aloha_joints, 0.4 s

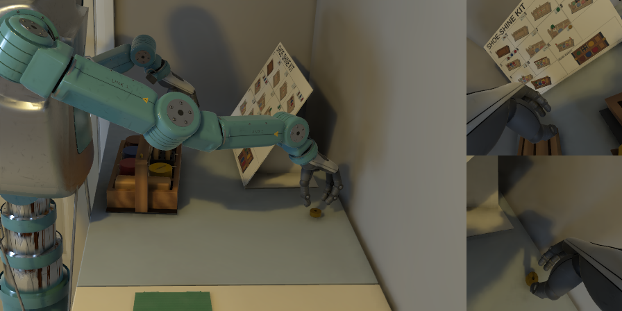R joints 65 -2 -52 34 36 -46 10, 671 -49 45, 0 0 -100, 94 35 0, 35, tips 15 22 125, 24 72 125, 6 72 126. L joints -14 25 15 134 17 -82 22, 357 369 78, -1 0 -100, -96 -29 1, 27, tips 15 -26 124, 24 -68 125, 6 -68 125. Torso joints 321. Base. Camera 325 -1461 800, 9 91 -41, 100 -8 5
[-0.241, 0.430, 0.269, 2.346, 0.292, -1.425, 0.384, 0.28, 0.015, -0.026, 0.124, 0.024, -0.068, 0.125, 0.006, -0.068, 0.125, 1.138, -0.029, -0.899, 0.592, 0.620, -0.804, 0.178, 0.37, 0.015, 0.022, 0.125, 0.024, 0.072, 0.125, 0.006, 0.072, 0.126, 0.321, 0.000, 0.000, 0.000]

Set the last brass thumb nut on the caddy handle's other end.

[-0.241, 0.430, 0.270, 2.347, 0.293, -1.427, 0.384, 0.28, 0.015, -0.026, 0.124, 0.024, -0.068, 0.125, 0.006, -0.067, 0.125, 1.153, -0.049, -0.968, 0.501, 0.689, -0.729, 0.162, 0.37, 0.015, 0.022, 0.125, 0.024, 0.072, 0.125, 0.006, 0.072, 0.126, 0.320, 0.000, 0.000, 0.000]
